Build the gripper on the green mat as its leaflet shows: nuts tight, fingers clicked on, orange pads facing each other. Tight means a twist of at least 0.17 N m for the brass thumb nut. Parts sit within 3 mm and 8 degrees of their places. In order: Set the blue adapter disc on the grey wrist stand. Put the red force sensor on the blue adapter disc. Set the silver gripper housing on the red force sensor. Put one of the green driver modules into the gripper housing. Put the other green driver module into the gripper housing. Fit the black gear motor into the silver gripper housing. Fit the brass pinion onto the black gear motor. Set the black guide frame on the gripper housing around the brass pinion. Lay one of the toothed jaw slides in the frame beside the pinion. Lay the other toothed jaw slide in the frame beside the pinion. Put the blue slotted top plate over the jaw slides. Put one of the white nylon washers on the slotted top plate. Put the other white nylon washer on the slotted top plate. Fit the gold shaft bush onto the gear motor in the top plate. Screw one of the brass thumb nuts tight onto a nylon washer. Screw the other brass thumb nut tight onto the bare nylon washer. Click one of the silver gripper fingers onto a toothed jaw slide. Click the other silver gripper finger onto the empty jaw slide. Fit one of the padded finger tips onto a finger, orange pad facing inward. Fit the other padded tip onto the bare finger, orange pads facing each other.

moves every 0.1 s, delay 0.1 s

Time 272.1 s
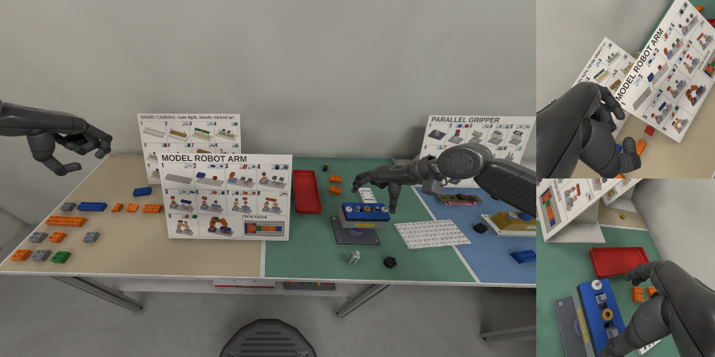C545 R579611341497600496432501573096t515491624i524601625m506604625r490540566l478539560e635562259 L410565323500600500450500413015t517474607i517432608m506457574r490460566l478461559e363552243 E500545

R505502530500516499500t500510500i500490500m500488500
R506506533501517499500t500510500i500489500m500488500
R505507532501517499500t500513500i500488500m500488500
R504506530501516499500t500511500i500489500m500488500
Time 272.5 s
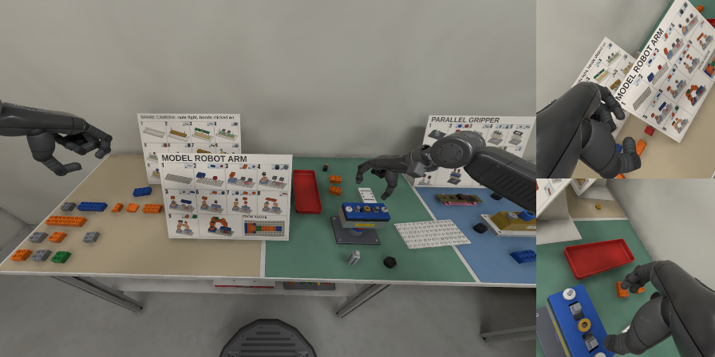C545 R580610351497600497447501585066t515505625i524584626m506588625r490540566l478539560e632563265 L410565323500600500450500413015t517474607i517432608m506457574r490460566l478461559e363552243 E500545

R504505525501513499500t500510500i500495500m500488500e492502517
R503504520501511499500t500508500i500496500m500495500e494501512
R502502511t500502500m500496500e497500506
Rt500503500
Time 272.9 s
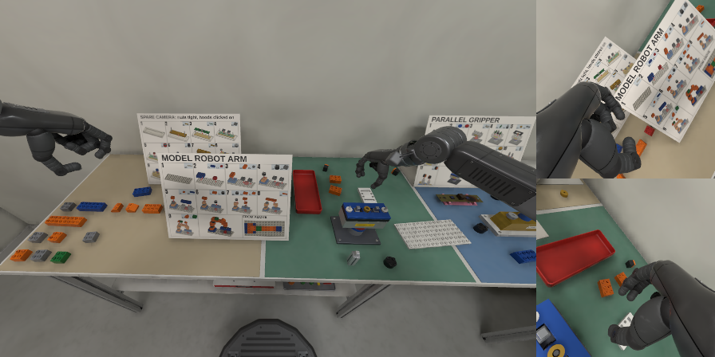C545 R582613362498600498463501593041t515518625i524574625m506574625r490540566l478539560e629565272 L410565323500600500450500413015t517474607i517432608m506457574r490460566l478461559e363552243 E500545

Rt500502499i500498499m500497499l500500499
Rt500502500i500499500m500499500l501500500
hold
Ri500501500 B500500503
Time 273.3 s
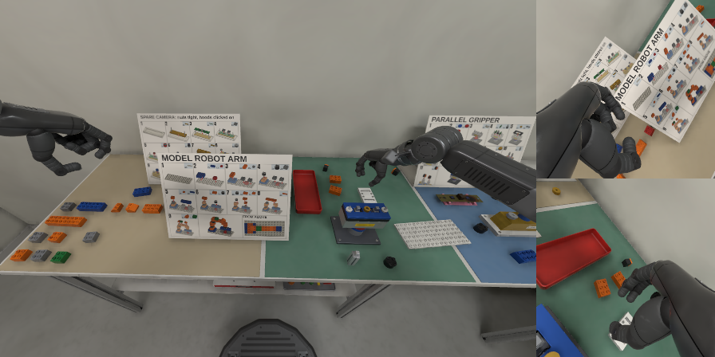C545 R582613363498600498465501594035t515521624i524571625m506572625r490540566l479539559e629565272 L410565323500600500450500413015t517474607i517432608m506457574r490460566l478461559e363552243 E500545

B500498511
R500499500 B501496524
B501494537
B502492549
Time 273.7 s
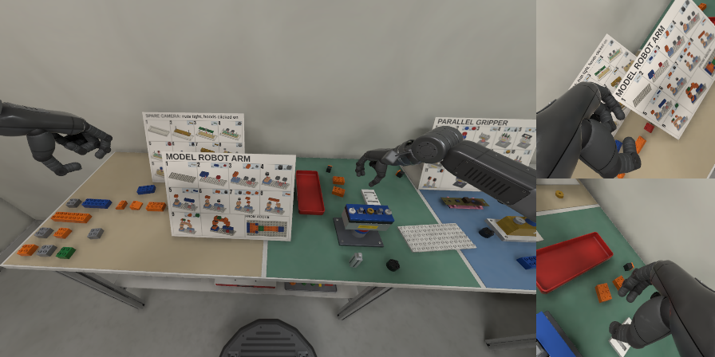C545 R582613363498600498465501594036t515521625i524572625m506572625r490540566l479539560e629565272 L410565323500600500450500413015t517474607i517432608m506457574r490460566l478461559e364552243 E500545

B502491558
B502490567
B502489572
B503488577
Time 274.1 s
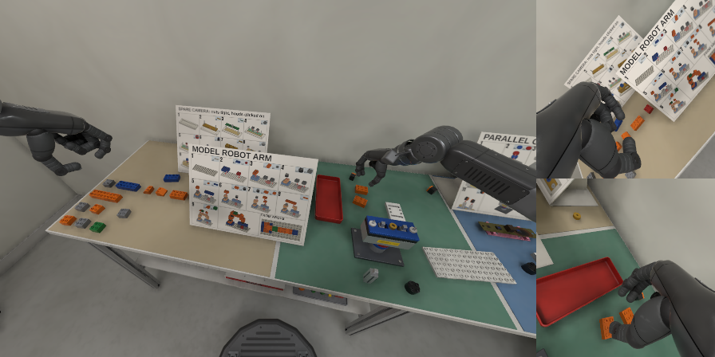C545 R582613363498600498465501594036t515521625i524572625m506572625r490540566l479539560e629565272 L410565323500600500450500413015t517474607i517432608m506457574r490460566l478461559e363552243 E500545

B503488577
B503488578
B503488575
B503489568
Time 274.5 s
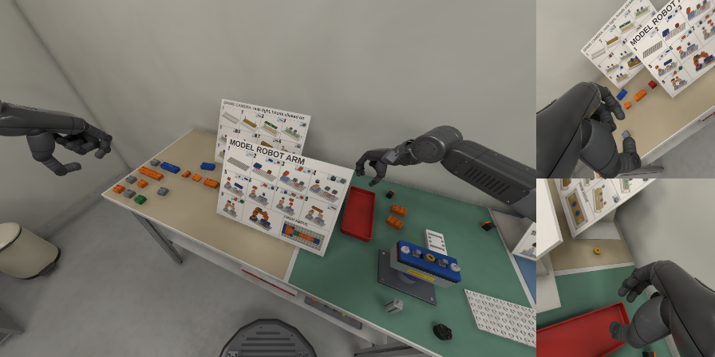C545 R582613363498600498465501594036t515521625i524572625m506572625r490540566l479539560e629565273 L410565323500600500450500413015t517474607i517432608m506457574r490460566l478461559e363552243 E500545

B502490561
B501492552
B501494541
B501495529
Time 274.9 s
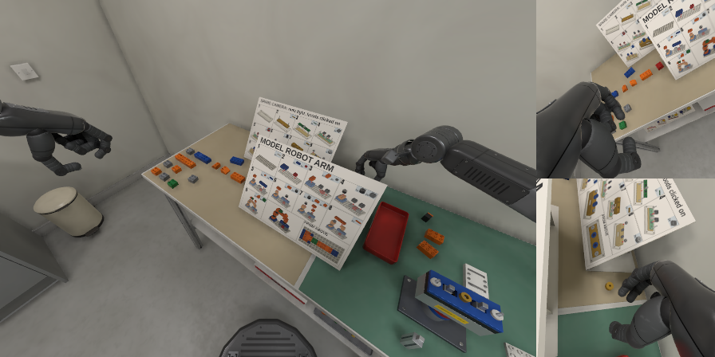C545 R582613363498600498465501594036t515521625i524572625m506572625r490540566l479539560e628565272 L410565323500600500450500413015t517474607i517432608m506457574r490460566l478461559e363552243 E500545

B501497517
hold
hold
hold
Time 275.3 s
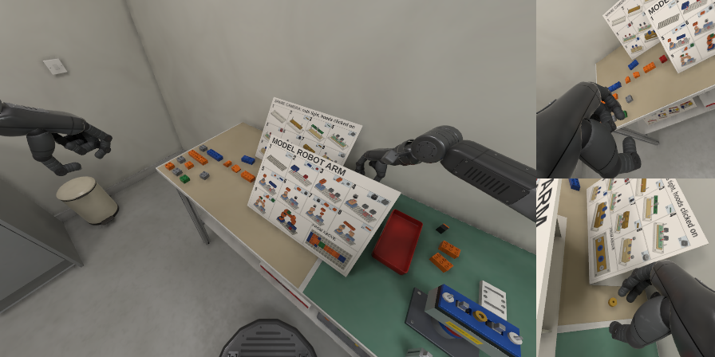C545 R582613363498600498465501594036t515521625i524572625m506572625r490540566l479539560e628565273 L410565323500600500450500413015t517474607i517432608m506457574r490460566l478461559e363552243 E500545

hold
hold
hold
R502507508500503500500
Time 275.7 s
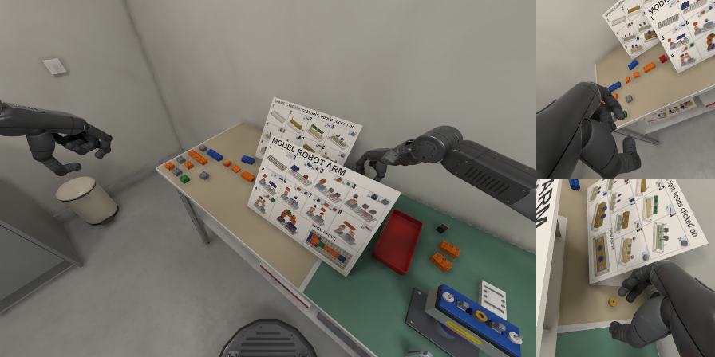C545 R582613363498600498465501594036t515521625i524572625m506572625r490540566l479539560e629565273 L410565323500600500450500413015t517474607i517432608m506457574r490460566l478461559e363552243 E500545

R503515518500507500500
R503524527500511499500
R504528532501513499500
R504531535501514499500
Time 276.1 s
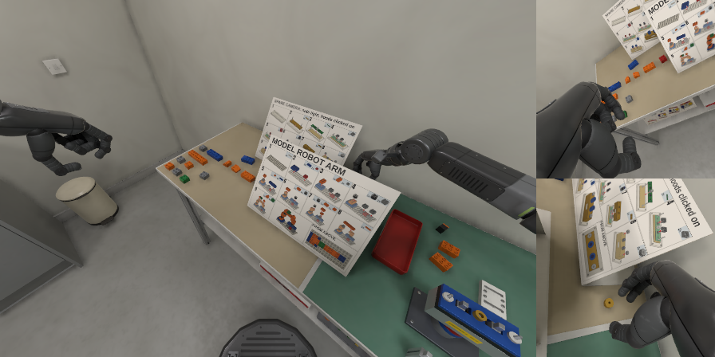C545 R583619371498600498475501597036t515521625i524572625m506572625r490540566l479539560e626567277 L410565323500600500450500413015t517474607i517432608m506457574r490460566l478461559e363552243 E500545

R505532536501515499500
R504535530501515499500
R504536522501514499500
R502534512502512499500
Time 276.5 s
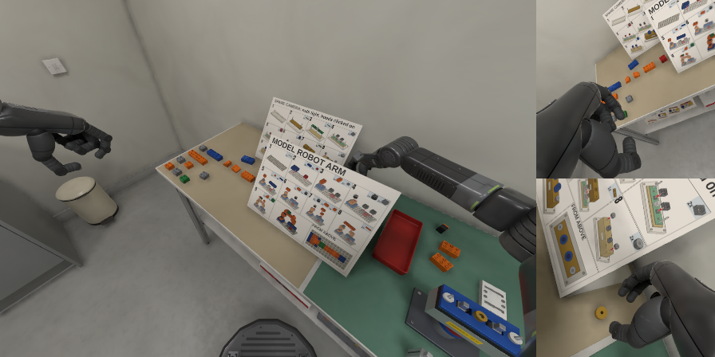C545 R584633383499600499495501600036t515521625i524572625m506572625r490540566l479539560e617573286 L410565323500600500450500413015t517474607i517432608m506457574r490460566l478461559e364552243 E500545

R501528505502510499500
R501518501501506499500e495505503
hold
hold
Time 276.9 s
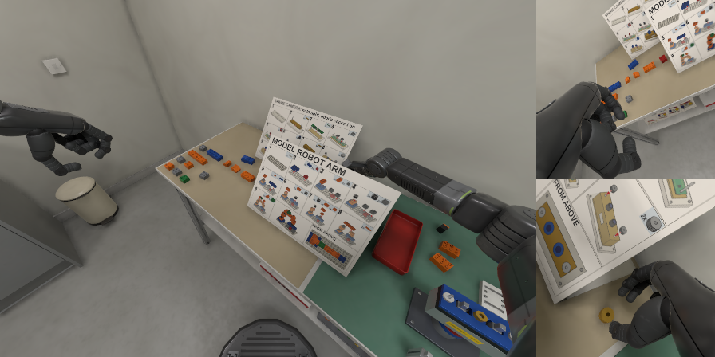C545 R585643386500600500506500600036t515521625i524572625m506572625r490540566l479539560e613578290 L410565323500600500450500413015t517474607i517432608m506457574r490460566l478461559e364552243 E500545

hold
hold
R500508499
R500517499
R499523499
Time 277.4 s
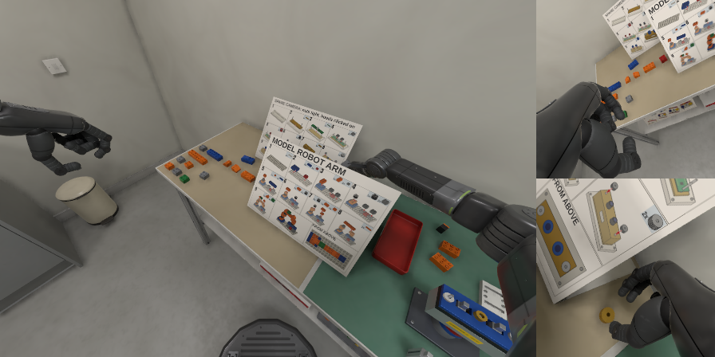C545 R585645386500600500506500600036t515521625i524572625m506572625r490540566l479539560e612578290 L410565323500600500450500413015t517474607i517432608m506457574r490460566l478461559e364552243 E500545

R500521500t500504500i500499501m500497500
R500516499t500506500i500496501m500495500
R501511499i500496500m500495500
R501506499t499505500i500494500m500495500
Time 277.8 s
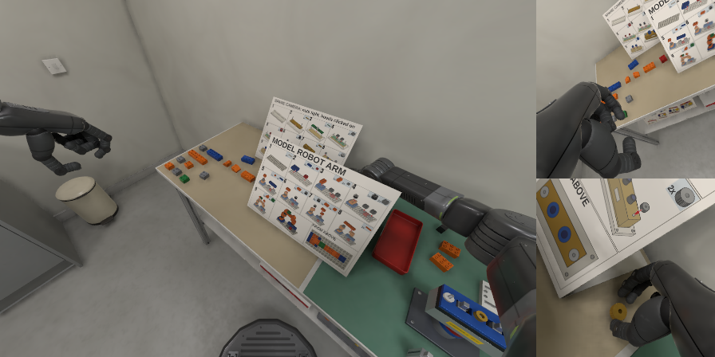C545 R585652386500600500506500600029t516525625i524570626m506569625r490540566l479539560e610582290 L410565323500600500450500413015t517474607i517432608m506457574r490460566l478461559e364552243 E500545

Rt499505500i500494500m500495500
Rt500505500i500495500m500495500
Rt500505500i500494500m500495500
Rt500502499i500498499m500499499
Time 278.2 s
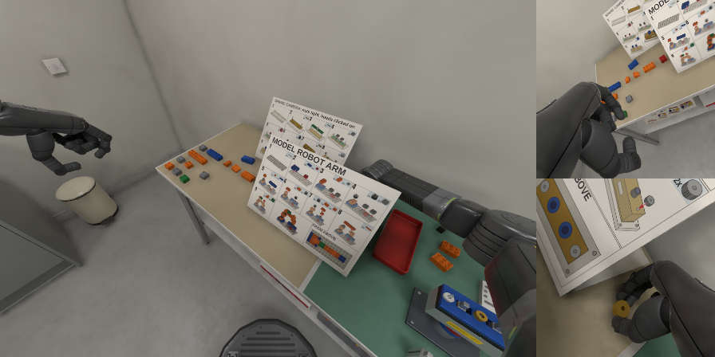C545 R585654386500600500506500600020t515529625i524564626m506564626r490540566l479539560e610583290 L410565323500600500450500413015t517474607i517432608m506457574r490460566l478461559e364552243 E500545

Rt501507498i499496499m500497499r500500499l500500499
Rt501513496i499494498m500495497r500500497l500500497
Rt501516495i499493498m500493497
Rr500500497l501500497
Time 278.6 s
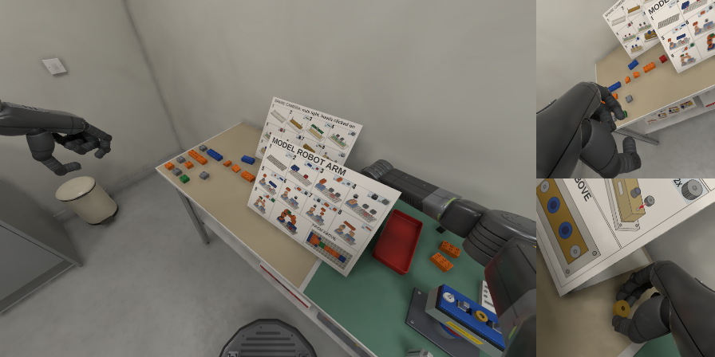C545 R585654386500600500506500600018t515530624i524563626m506563625r490540564l479539558e610583290 L410565323500600500450500413015t517474607i517432608m506457574r490460566l478461559e364552243 E500545

R500495499i499492498r500500497l501501497
R500489499
R501480500t501514496r500500497l500500498
R501472499r500500497l500500498
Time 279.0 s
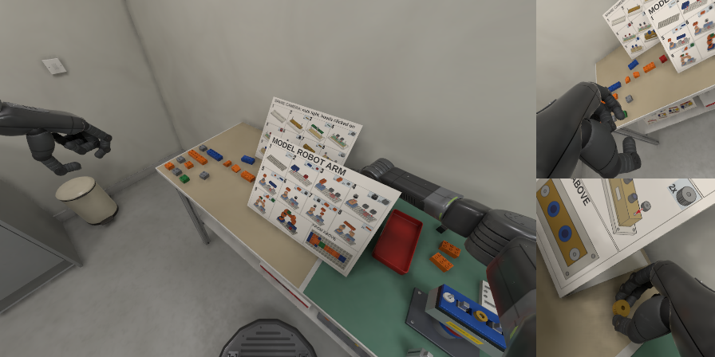C545 R585651386500600500506500600017t515531624i524563626m506563625r490540561l479540555e610582290 L410565323500600500450500413015t517474607i517432608m506457574r490460566l478461559e364552243 E500545

R500464499
R500457499
R501449500r500501498l500501498e509477499
R500441500e509474499
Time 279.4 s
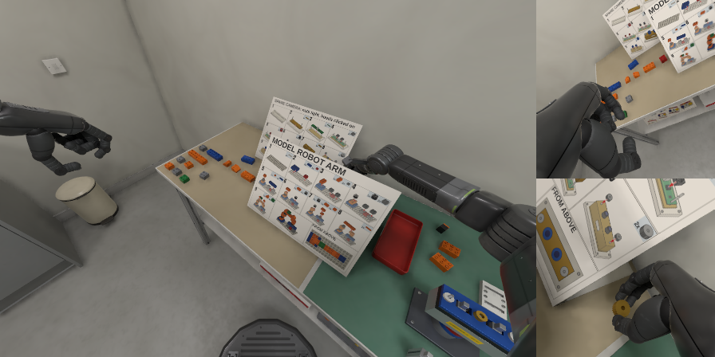C545 R585637386500600500506500600017t515531624i524563626m506563625r490540558l479540553e613577289 L410565323500600500450500413015t517474607i517432608m506457574r490460566l478461559e364552243 E500545

R501436499e508473500
R500433499r499501499l500501499e505474502
R500431499
R498431498500499500500
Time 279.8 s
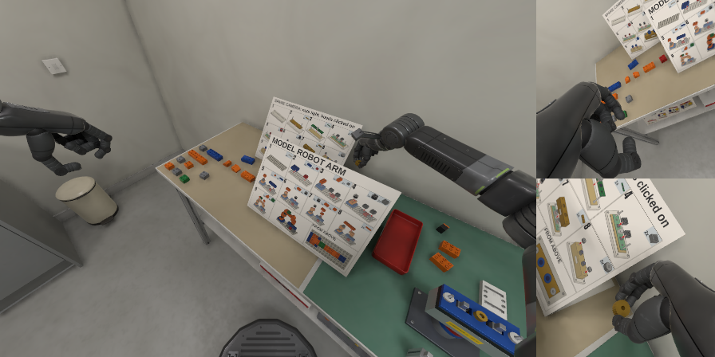C545 R585612386500600500506500600017t515531624i524563626m506563625r490541556l478541551e616567289 L410565323500600500450500413015t517474607i517432608m506457574r490460566l478461559e363552243 E500545

R493437494500492500500i498492497r500502499
R483448487500482500500
R473466480499473500500
R467483475499467500500
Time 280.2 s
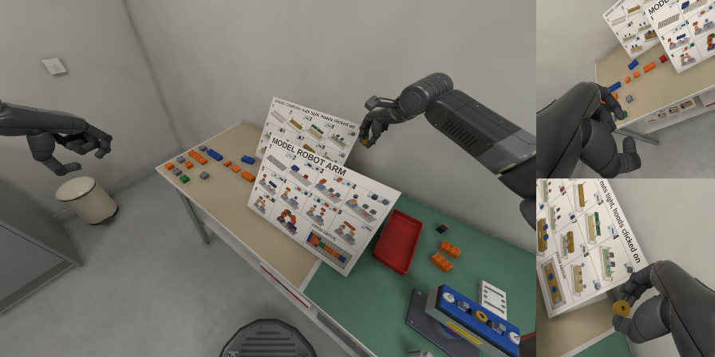C545 R580590383500600501490499600017t515531624i524563625m506563625r490543556l478542551e617559290 L410565323500600500450500413015t517474607i517432608m506457574r490460566l478461559e364552243 E500545

R466495473500464500500e504500496
R466499474500464501500
R469506477500468501500
R474518481500474501500
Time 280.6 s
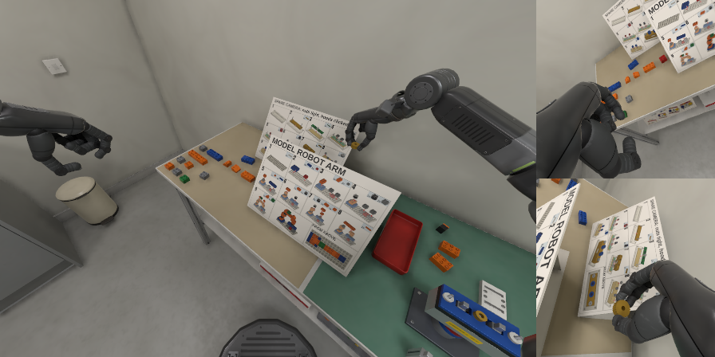C545 R567587373500600500446500584017t515531624i524563625m506563625r490543556l478542550e619559288 L410565323500600500450500413015t517474607i517432608m506457574r490460566l478461559e363552243 E500545

R482528487499482500500
R491532493499490500500
R498526497
R501514499
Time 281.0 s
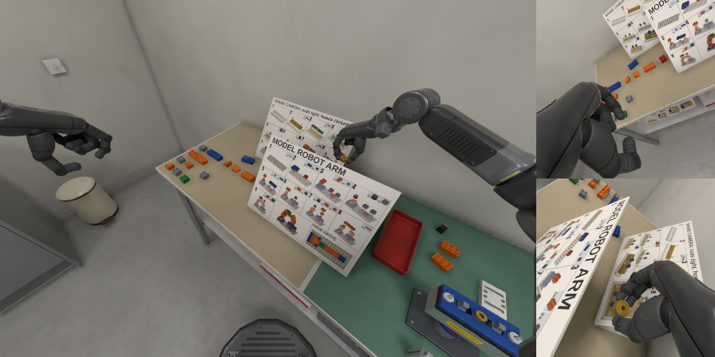C545 R560598369501600500429501570017t515531624i524563625m506563625r490543556l478542550e618563288 L410565323500600500450500413015t517474607i517432608m506457574r490460566l478461559e364552243 E500545

hold
hold
hold
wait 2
B499500494
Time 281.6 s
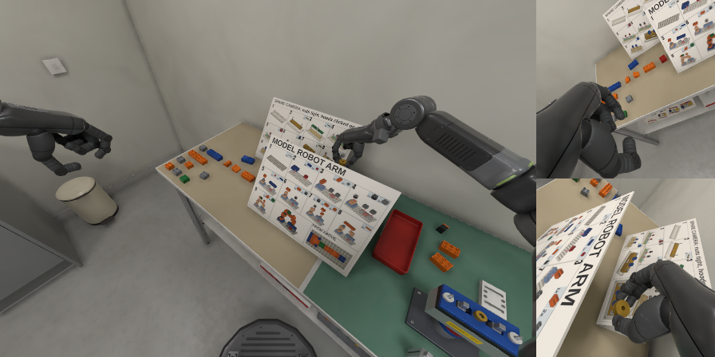C545 R561600369500600500429500570017t515531624i524563625m506563625r490543556l478542550e618565288 L410565323500600500450500413015t517474607i517432608m506457574r490460566l478461559e364552243 E500545

B496499483
B493498469
B491498457
R502498497501500501500 B489497447
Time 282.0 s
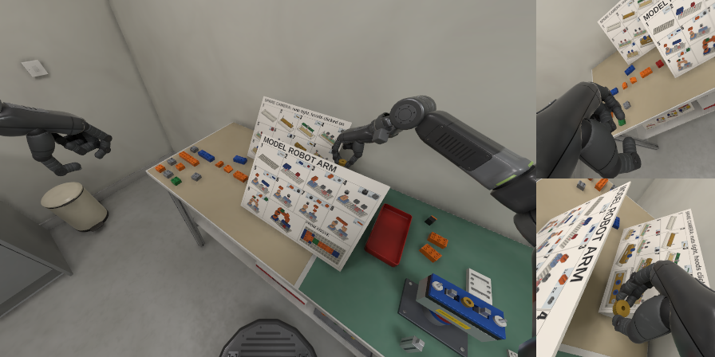C546 R561600368501600499429501570017t515531624i524563625m506563625r490543556l478542550e617565290 L410565323500600500450500413015t517474607i517432608m506457574r490460566l478461559e364552241 E500545

B487497439
B485497431
B484497426
R500499499 B483497422
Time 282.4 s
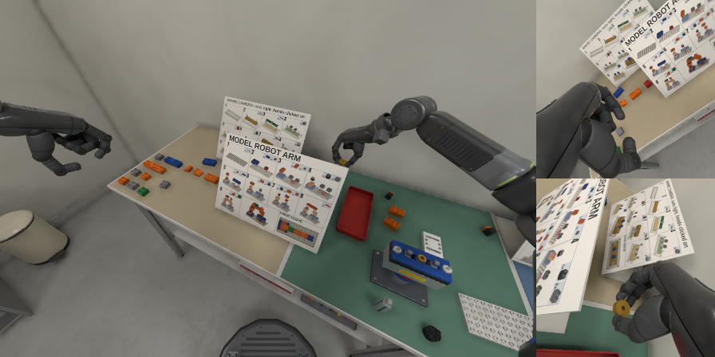C545 R560600368500600500429500570017t515531624i524563625m506563625r490543556l478542550e616565291 L410565323500600500450500413015t517474607i517432608m506457574r490460566l478461559e363552239 E500545

B483497422
B484496424
B485496427
B486497432
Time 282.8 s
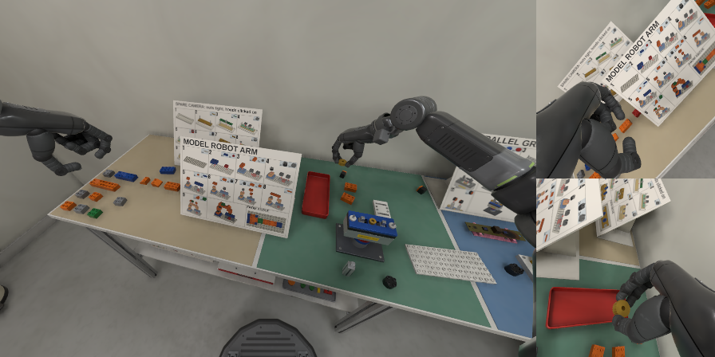C545 R561600369500600500429500570017t515531624i524563625m506563625r490543556l478542550e616565292 L410565323500600500450500413015t517474607i517432608m506457574r490460566l478461559e363552240 E500545

B487498440
B489498450
B491498460
B494498472
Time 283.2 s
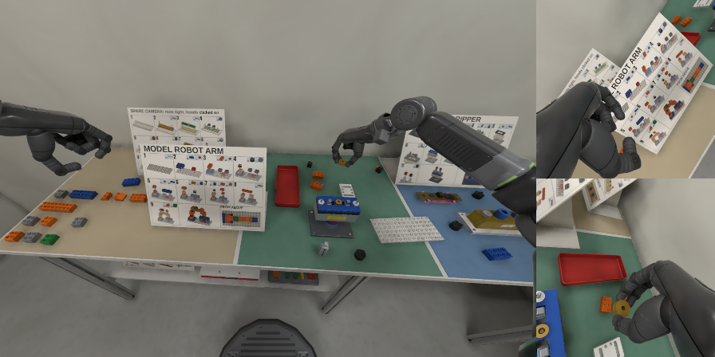C545 R560600369499600500429499570017t515531624i524563625m506563625r490543556l478542550e617565290 L410565323500600500450500413015t517474607i517432608m506457574r490460566l478461559e363552242 E500545

B497499486
hold
hold
hold
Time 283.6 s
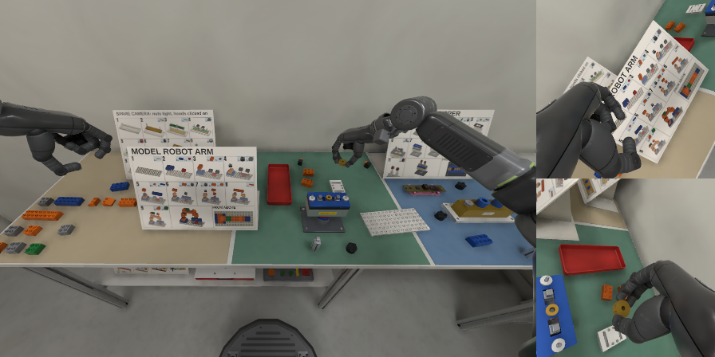C545 R560600369499600500429499570017t515531624i524563625m506563625r490543556l478542550e618565288 L410565323500600500450500413015t517474607i517432608m506457574r490460566l478461559e363552243 E500545

hold
hold
hold
R496501495
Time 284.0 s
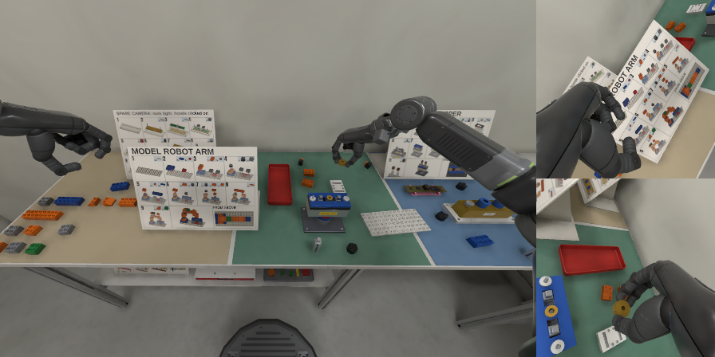C545 R561600369500600500429500570017t515531624i524563625m506563625r490543556l478542550e618565288 L410565323500600500450500413015t517474607i517432608m506457574r490460566l478461559e364552243 E500545

R490503491
R483506486
R477508482
R471511477
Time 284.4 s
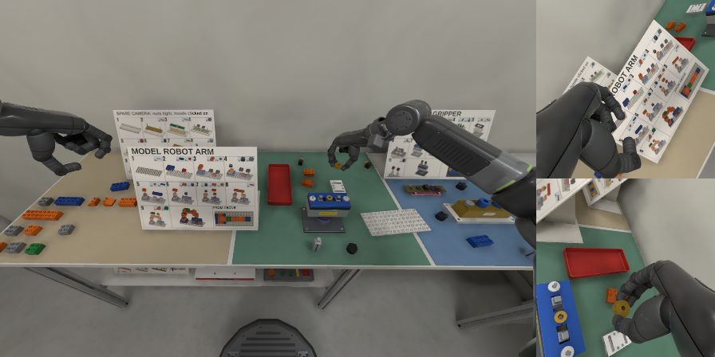C545 R556602365500600500429500570017t515531624i524563625m506563625r490543556l478542550e619566287 L410565323500600500450500413015t517474607i517432608m506457574r490460566l478461559e364552243 E500545

R467512474
R465513472t500514496i499492498
R467515474
R475518481
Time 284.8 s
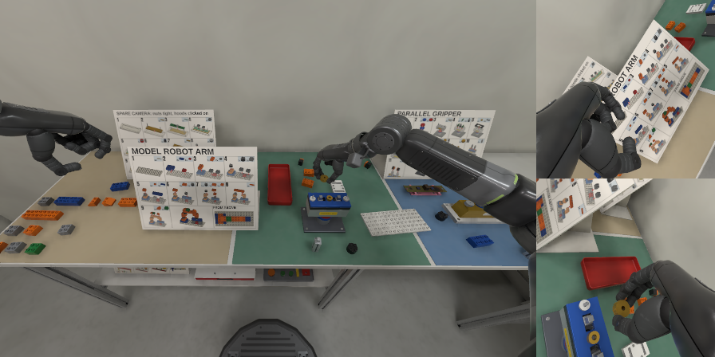C545 R543607355500600500429500570017t515531624i524563625m506563625r490543556l478542550e618568287 L410565323500600500450500413015t517474607i517432608m506457574r490460566l478461559e364552243 E500545

R485520488
R494515494
R498507497
R500502499
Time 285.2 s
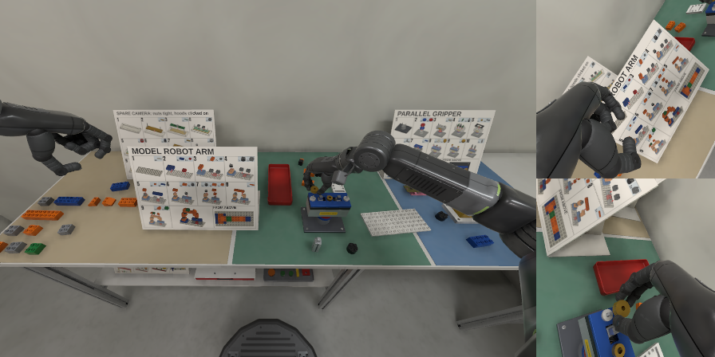C545 R537614351500600500429500571017t514531624i524563626m506563625r490543556l478542550e617572287 L410565323500600500450500413015t517474607i517432608m506457574r490460566l478461559e364552243 E500545

hold
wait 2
R501500499
R502502499
R502504498
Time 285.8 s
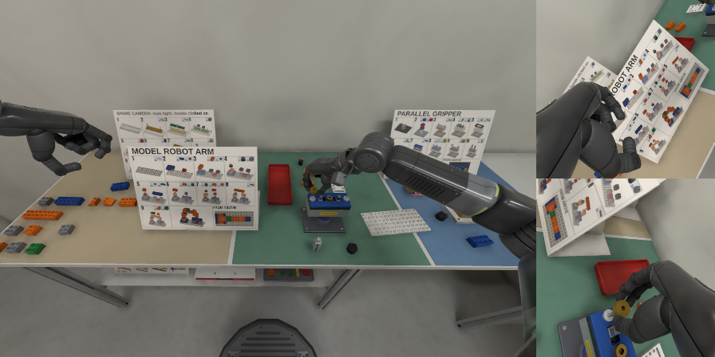C545 R537614351500600500429500570017t514531624i524563626m506563625r490543556l478542550e617572287 L410565323500600500450500413015t517474607i517432608m506457574r490460566l478461559e364552243 E500545

R502505498
R502506499
R502506499
R501506499e501500499
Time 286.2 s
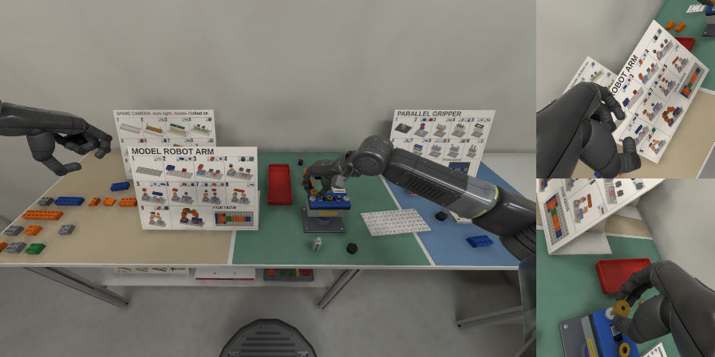C545 R537616350500600500429500570017t514531624i524563626m506563625r490543556l478542550e617573287 L410565323500600500450500413015t517474607i517432608m506457574r490460566l478461559e364552243 E500545

R501506499e500499500
R501505500
R501505500
R501504499
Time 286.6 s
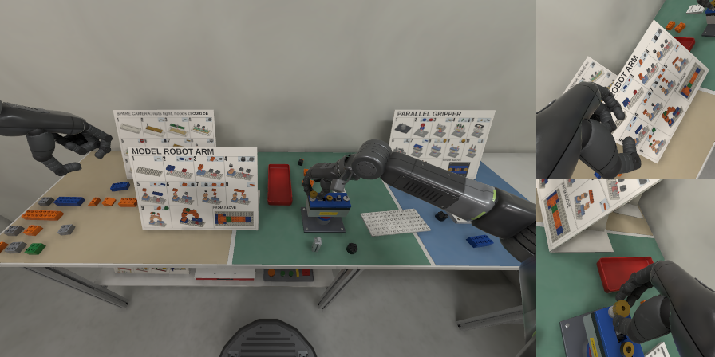C545 R538619350500600500429500570017t514531624i524563626m506563625r490543556l478542550e618573286 L410565323500600500450500413015t517474607i517432608m506457574r490460566l478461559e364552243 E500545

R501502499
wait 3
Rt502514496
hold
R502500499
hold
hold
Lt500500501i500499502m500500501
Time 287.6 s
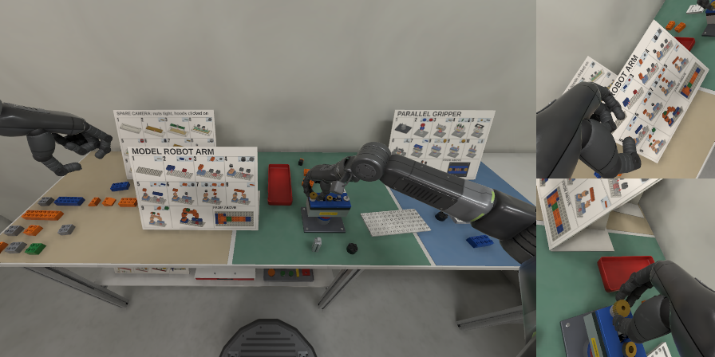C545 R538620350500600500429499570017t515531624i524563626m506563625r490543556l478542550e618574286 L410565323500600500450500413015t517474607i517432608m506457574r490460566l478461559e364552243 E500545

Lt501506508i500491510m499499512
Lt500519516i500477516m498486535
Lt499530516i504468513m499463547
Lt501530508i505476506m501442537
Lt498520501i506489501m502457518
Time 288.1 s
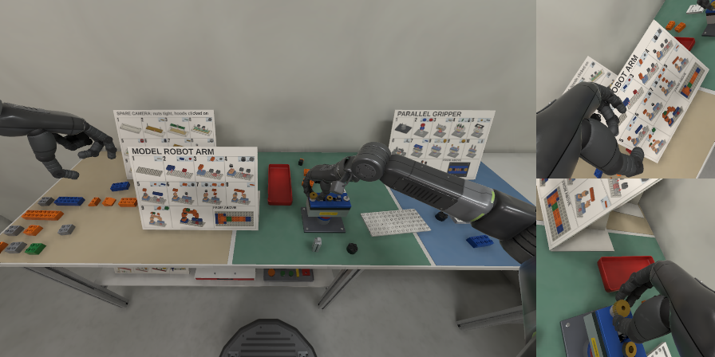C545 R538620350500600500429499570017t515531624i524563626m506563625r490543556l478542550e618574286 L410565323500600500450500413051t517492623i517408625m505444609r490460566l478461559e364552243 E500545

Lt498509498i504495499m501472502
Lm500488499
Lm500493499
R502500499500501500500 L503500499t500493502i500503501m500503500
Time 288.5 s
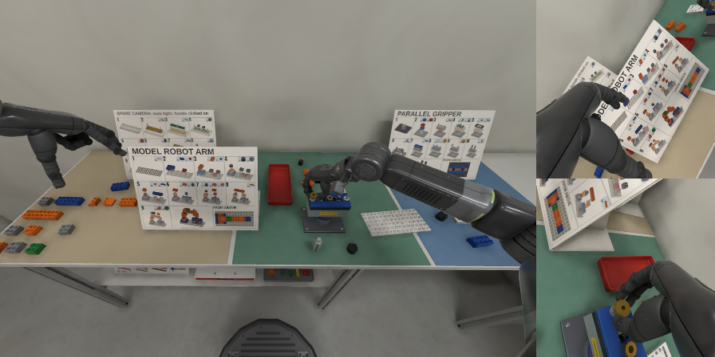C545 R538620350500600500429499570017t515531624i524563626m506563625r490543556l478542550e618574286 L410565323500600500450500413096t515512623i524395625m506396626r490460566l478461559e364552243 E500545

R501499500500504500500 L511504501499499497500t500487501i500509501m500510500
R501499500500509500500 L521510503498498493500t500486501i500512501m500511500
R501499500500524499500e494513502 L529514504497497490500i500511500m500511500
R501500500500540499500 L532517504497496489500t500498500i500501500m500502500
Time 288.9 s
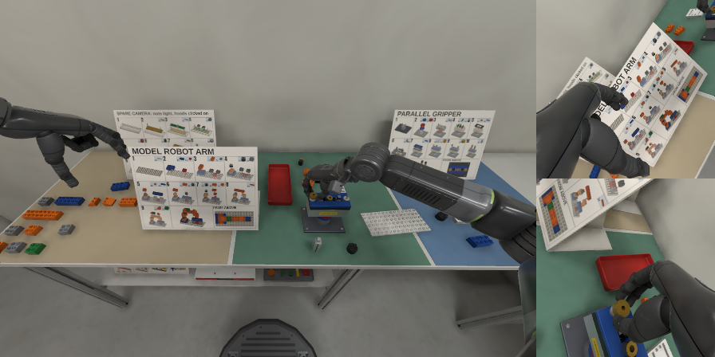C545 R538620351500600500433500574017t515531624i524563626m506563625r490543556l478542550e618574286 L413567324504600499451501413082t516500625i524404626m506403626r490460566l478461559e364552244 E500545

R501500500500551500500 L535519505497496488500t499499500i500500499m500501500
R501499500500553500500 L538521506497496487500t500497500i500500499m500501500
R501499500500554500500e469510525 L542523507496495486500t500491500i500504500m500505499r500500499l501500499
R501499500500550500500t502511497i499494498m500495498 L545524507496494485500t500500499i500502501m500500499r500499500l501500500
